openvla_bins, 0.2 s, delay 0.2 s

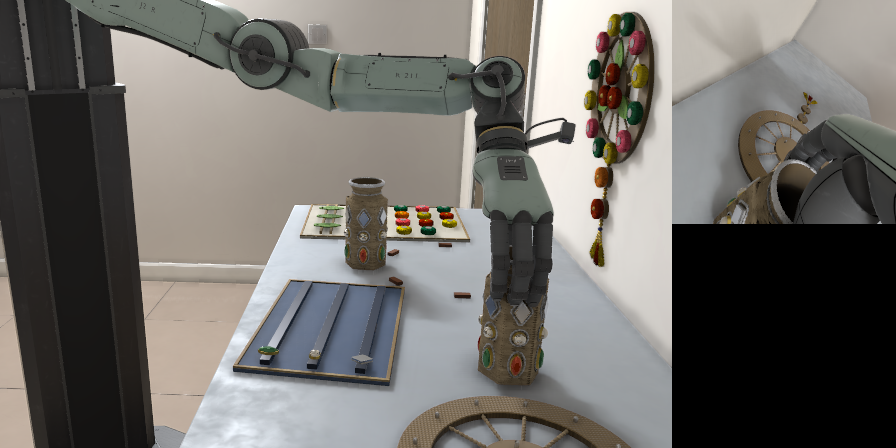R 236 71 807, 0 96 29, -5 29 -96, 67, tips 19 14 149, 27 100 150, 5 101 150, -16 95 146. Camera 431, 1 -96 -29

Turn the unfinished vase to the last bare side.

128 129 128 128 128 128 150 126 123 128 128 130 128 128 130 127 128 129 128
